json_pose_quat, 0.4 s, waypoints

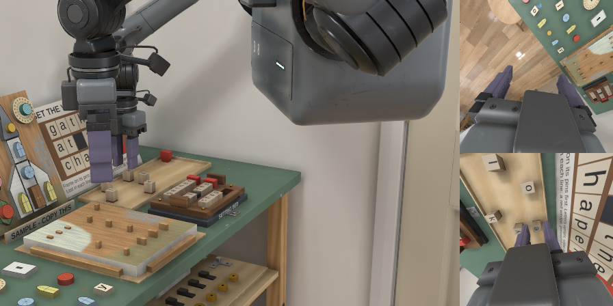R 260 -683 55, 0 0 -100, 78 -62 0, 30. L 317 -46 268, 0 0 -100, 0 -100 0, 94. Base. Camera 319 927 587, -18 -94 -31, -98 19 0
{"right": {"position": [0.260, -0.683, 0.055], "rotation": [0.000, 0.901, 0.434, 0.000], "gripper": 0.030}, "left": {"position": [0.317, -0.046, 0.268], "rotation": [0.000, -1.000, 0.000, 0.000], "gripper": 0.094}, "base": [0.000, 0.000, 0.000]}

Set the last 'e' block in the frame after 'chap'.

{"right": {"position": [0.259, -0.682, 0.035], "rotation": [0.000, 0.895, 0.445, 0.000]}}
